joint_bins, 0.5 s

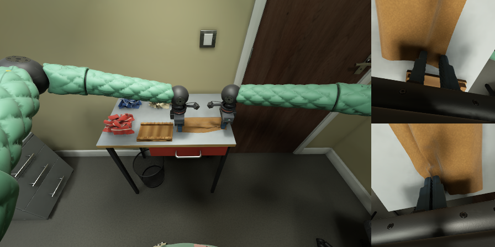R joints 84 48 -103 111 79 -75 -25, 703 -203 813, 0 0 -100, 100 0 0, 2. L joints 89 31 -109 108 82 -72 -10, 688 28 817, 0 0 -100, -100 -1 0, 22. Torso joints 662. Base. Head 0 46. Camera 144 -1 1421, 69 0 -72, 0 -100 0

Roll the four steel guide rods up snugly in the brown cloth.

128 128 128 128 128 128 128 0 127 128 128 127 127 128 128 51 128 128 128 128 128 128
